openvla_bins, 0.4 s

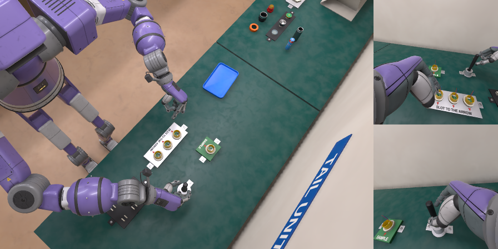R -13 232 1008, 46 -21 87, 72 65 -22, 19, tips 15 23 125, 15 71 126, 6 43 74, -10 41 66. L -54 -32 1081, -20 83 51, -96 -26 4, 0, tips 21 -44 81, 17 -48 125, 6 -43 75, -10 -40 66. Base. Camera 1128, 5 -37 -93

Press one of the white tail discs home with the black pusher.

131 127 133 128 128 128 46 128 130 128 128 125 128 128 128 128 128 128 128 128 128 128 128 128 128 0 128 128 128 128 128 128 128 128 128 128 128 128 128 128 128
